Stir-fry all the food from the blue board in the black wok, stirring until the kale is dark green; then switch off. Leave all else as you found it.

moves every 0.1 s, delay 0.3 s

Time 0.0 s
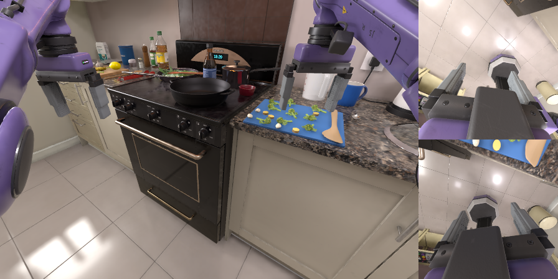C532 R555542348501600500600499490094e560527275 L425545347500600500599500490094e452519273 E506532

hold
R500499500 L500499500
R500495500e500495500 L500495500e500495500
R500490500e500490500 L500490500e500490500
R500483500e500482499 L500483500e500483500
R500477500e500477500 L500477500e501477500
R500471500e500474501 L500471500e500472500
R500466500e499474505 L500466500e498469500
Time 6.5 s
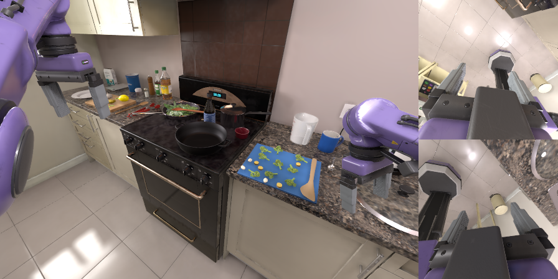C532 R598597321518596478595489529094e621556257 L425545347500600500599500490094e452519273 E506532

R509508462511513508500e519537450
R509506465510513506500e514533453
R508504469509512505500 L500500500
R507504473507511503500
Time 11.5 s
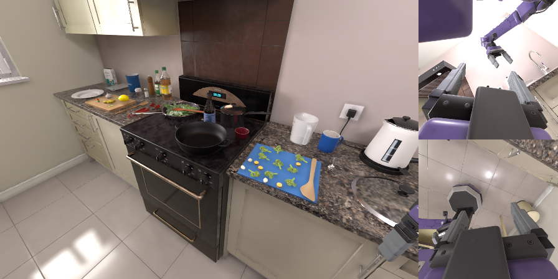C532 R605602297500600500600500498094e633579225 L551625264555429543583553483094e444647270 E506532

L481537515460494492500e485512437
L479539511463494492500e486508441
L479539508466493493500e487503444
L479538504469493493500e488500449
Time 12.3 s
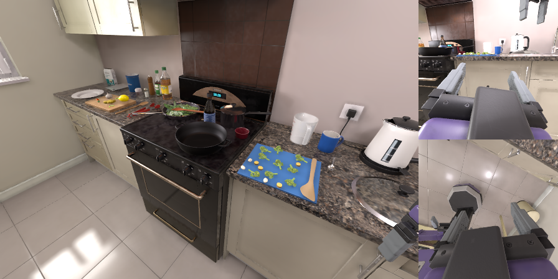C532 R605602297500600500600500498094e633579225 L541646273539477589592515464094e436654235 E506532

L486522496485495497500e495495475
L489517496489496498500e496495480
L491513497492497498500
hold
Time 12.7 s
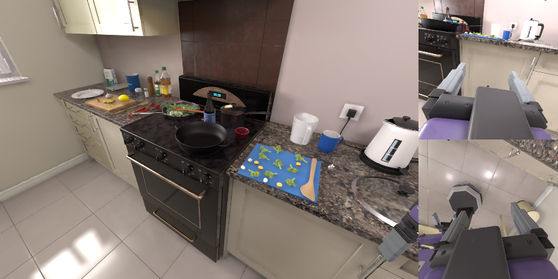C532 R605602297500600500600500498094e633579225 L535654272533494594594504467094e434652225 E506532

L497505499
hold
hold
hold
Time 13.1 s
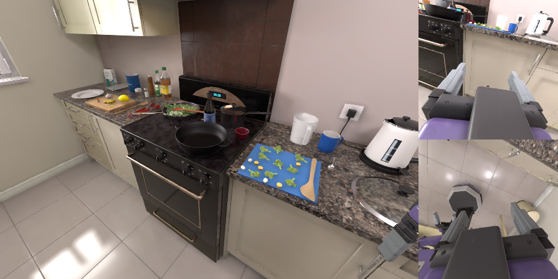C532 R605602297500600500600500498094e633579225 L533658271531499595595500469094e433652222 E506532

hold
B501500501
B503500506
B507500514
B511500525
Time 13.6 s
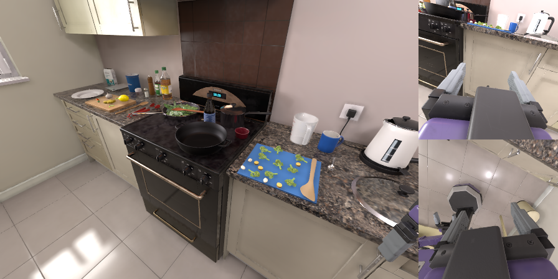C532 R605602297500600500600500498094e633579225 L533658271531500595595500469094e433652222 E506532

B515500534
R499500503 L499500502 B519501543
B523501550
B527501557
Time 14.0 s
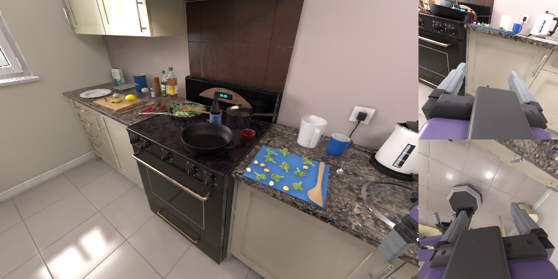C532 R605602297500600500600500498094e633579225 L533658271531500595595500469094e433652222 E506532

B530502563
B532502571
B535503576
R498500501 B537503579
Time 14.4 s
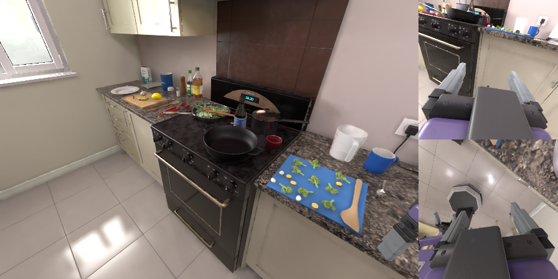C532 R604602298500600500600500498094e633579225 L533658271531500595595500469094e432652222 E506532

B539503583
R498500502500499500500 B540503585
B541503588
B542504590
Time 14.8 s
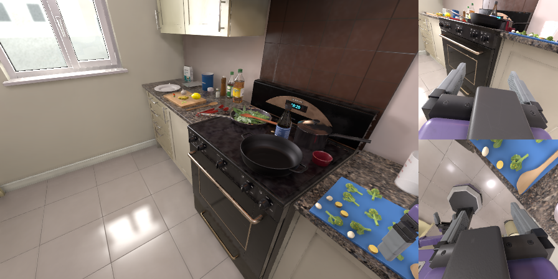C532 R604602298500600500600500498094e633579225 L533658271531500595595500469094e432652222 E506532

B541504590
B541504587
B540503583
L499500499500499500500 B539503581
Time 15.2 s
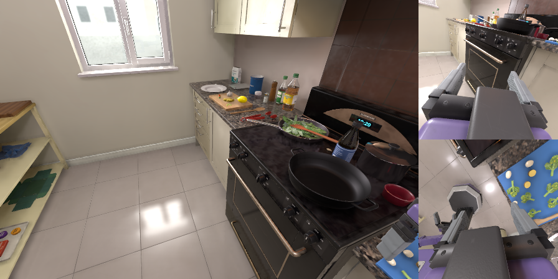C532 R604602298500600500600500499094e633579225 L533658271531500595595500469094e432652222 E506532

B536503579
B534503575
L499499500500500500500 B532503568
R500499498 B529502561
